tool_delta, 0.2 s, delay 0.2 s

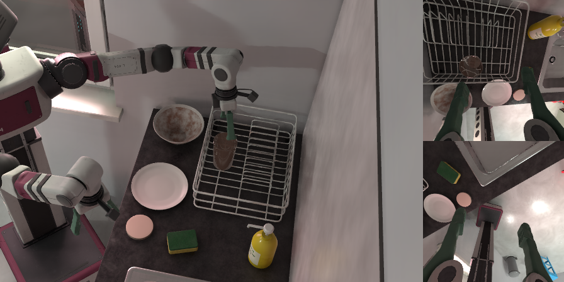R -234 1253 724, 0 100 0, -82 0 -57, 100. L 130 1292 1102, 12 97 -19, 14 -20 -97, 100. Camera 1594, 5 78 62, 100 -6 0

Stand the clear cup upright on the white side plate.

R500501500 L503437580522493481500
